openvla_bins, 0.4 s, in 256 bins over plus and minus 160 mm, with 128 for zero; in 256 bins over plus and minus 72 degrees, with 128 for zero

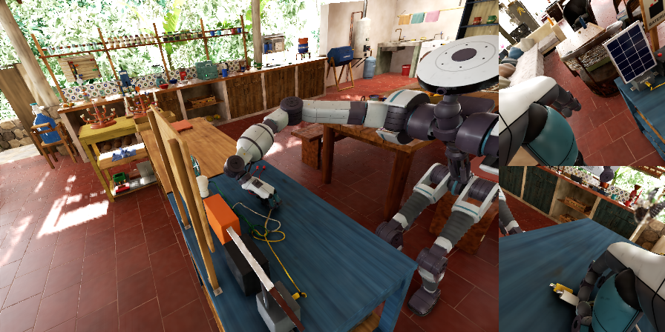R 102 186 1039, 36 81 46, 66 13 -74, 0, tips 25 45 133, 30 64 135, 9 54 81. L 449 81 360, 11 87 48, 87 -32 37, 119, tips 21 14 152, 30 -130 154, 6 -130 154. Base. Camera 676, -11 -87 -48

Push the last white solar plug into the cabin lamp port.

127 126 127 128 128 128 1 128 128 128 128 128 128 128 129 127 128 128 128 128 128 128 255 128 128 128 128 128 128 128 128 128 128 128 128
